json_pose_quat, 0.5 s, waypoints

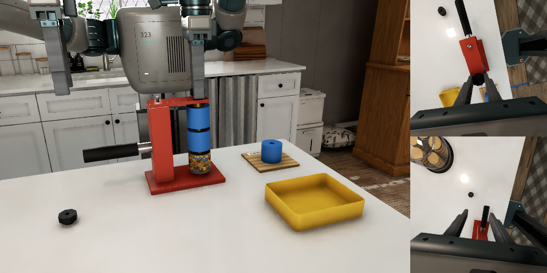R 633 -240 271, 0 0 -100, -100 -9 0, 64. L 560 34 223, 0 0 -100, -100 3 0, 32. Base. Camera 1287 -101 388, -92 19 -35, 21 98 -2
{"right": {"position": [0.633, -0.240, 0.271], "rotation": [0.001, 0.740, -0.673, -0.001], "gripper": 0.064}, "left": {"position": [0.560, 0.034, 0.223], "rotation": [0.000, 0.695, -0.719, 0.001], "gripper": 0.032}, "base": [0.000, 0.000, 0.000]}

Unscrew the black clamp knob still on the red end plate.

{"right": {"position": [0.633, -0.240, 0.270]}, "left": {"rotation": [0.000, 0.371, -0.929, 0.000], "gripper": 0.046}}
